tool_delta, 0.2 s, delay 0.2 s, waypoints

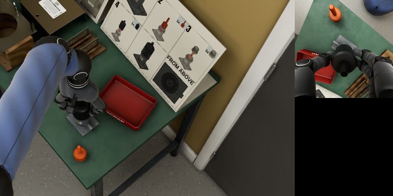R -97 1270 564, -1 100 -1, -96 0 29, 46, tips 0 -36 176, 15 32 178, -15 33 178. Base. Camera 1376, 7 90 43, 100 -8 0

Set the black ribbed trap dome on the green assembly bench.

R498500498501500396486t500525492i500485496m500482495 B500500500
